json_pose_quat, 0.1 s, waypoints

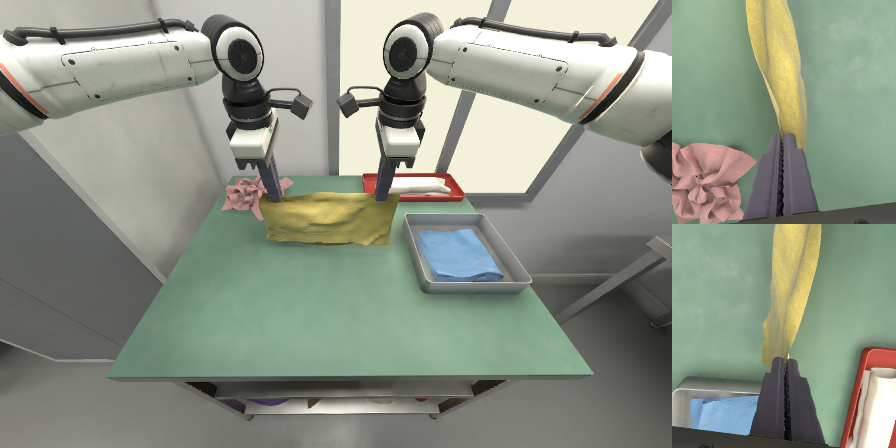R 558 -99 171, 16 0 -99, 99 0 16, 2. L 557 133 169, 16 0 -99, -99 0 -16, 2. Base. Head 0 43. Camera 153 0 456, 73 0 -68, 0 -100 0
{"right": {"position": [0.558, -0.099, 0.171], "rotation": [0.056, 0.705, 0.705, 0.056], "gripper": 0.002}, "left": {"position": [0.557, 0.133, 0.169], "rotation": [0.059, -0.706, 0.703, -0.057], "gripper": 0.002}, "base": [0.000, 0.000, 0.000], "head": [0.000, 0.749]}

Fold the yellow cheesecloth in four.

{"right": {"position": [0.571, -0.105, 0.173], "rotation": [0.065, 0.703, 0.705, 0.064], "gripper": 0.004}, "left": {"position": [0.570, 0.131, 0.168], "rotation": [0.066, -0.704, 0.704, -0.065], "gripper": 0.005}, "base": [0.000, 0.000, 0.001], "head": [-0.005, 0.750]}
